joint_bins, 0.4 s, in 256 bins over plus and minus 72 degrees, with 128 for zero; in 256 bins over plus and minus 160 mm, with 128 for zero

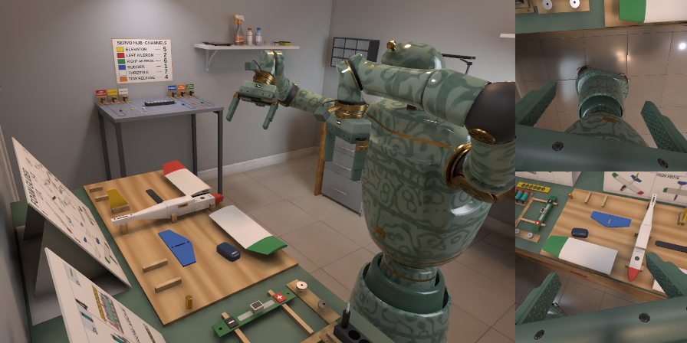R joints 115 63 -66 115 125 -90 36, 538 -214 300, 50 46 -73, 71 -70 5, 110. L joints 146 30 -97 113 163 -109 115, 401 93 265, 0 0 -100, 0 -100 0, 110. Torso joints 197. Base. Camera 858 744 569, -32 -86 -39, -94 33 4

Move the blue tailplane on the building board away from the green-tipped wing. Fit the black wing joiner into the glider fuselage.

127 127 129 127 135 121 134 255 128 128 128 128 128 128 128 255 129 128 128 128
